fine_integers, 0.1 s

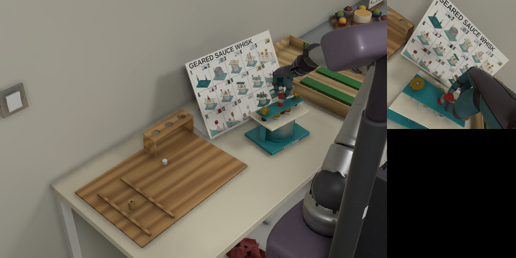R 521 -392 192, 0 -1 -100, 99 -13 0, 8, tips 15 30 124, 15 62 126, 6 45 63, -10 43 56, -22 42 51. Base. Camera -365 906 1248, 57 -55 -62, -70 -71 -1
52114,-39195,19221,23516,20721,-70,790,1535,3040,12408,1528,6180,12562,648,4480,6312,-993,4252,5589,-2176,4165,5111,0,0,0

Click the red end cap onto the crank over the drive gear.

52136,-39187,19195,23525,20729,-67,974,1531,2823,12408,1525,6395,12569,642,4435,6313,-1003,4274,5555,-2117,4120,5153,-4,2,2
